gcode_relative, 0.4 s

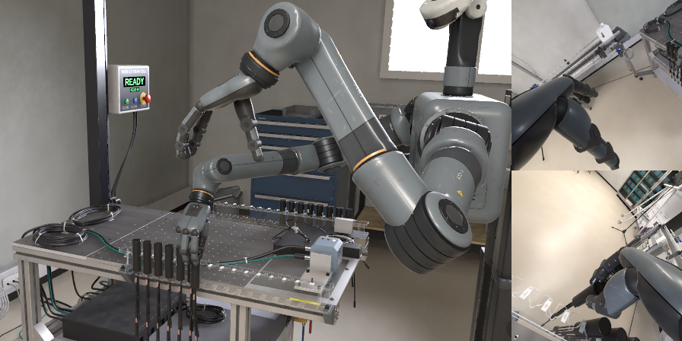R 639 11 63, 0 0 -100, 13 99 0, 17, tips 16 29 123, 25 63 125, 6 62 124, -13 40 60. L 462 393 414, 0 0 -100, -100 0 0, 96, tips 17 13 122, 29 -106 123, 6 -107 125, -18 -107 121. Base. Camera 224 1211 570, 21 -95 -21, -97 -22 3

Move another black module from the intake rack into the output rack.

T1 G91 G1 X0.4 Y4.0 Z-0.3 A0.0 B0.0 C0.0 S2.3
T1 M100 (thumb) -1.0 -4.7 2.6
T1 M100 (index) 0.0 2.0 1.0
T1 M100 (middle) 0.0 2.3 1.7
T1 M100 (ring) -0.1 1.0 -2.4
